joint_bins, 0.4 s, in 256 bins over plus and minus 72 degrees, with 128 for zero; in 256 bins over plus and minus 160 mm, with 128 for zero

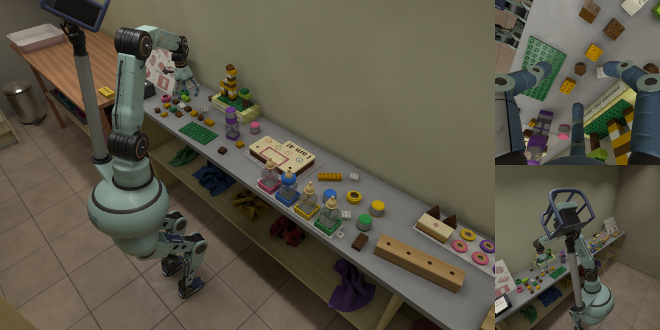R joints -33 11 99 -7 62 28, 380 238 154, 0 -1 -100, 99 14 0, 73, tips 0 -44 146, 39 22 147, -38 23 146. Torso joints 215. Base. Camera -323 -1113 1001, 46 58 -67, 76 -65 -5

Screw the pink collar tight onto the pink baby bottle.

112 146 105 126 134 129 132 128 128 128 128 128 128 128 128 128 128 128 128 128
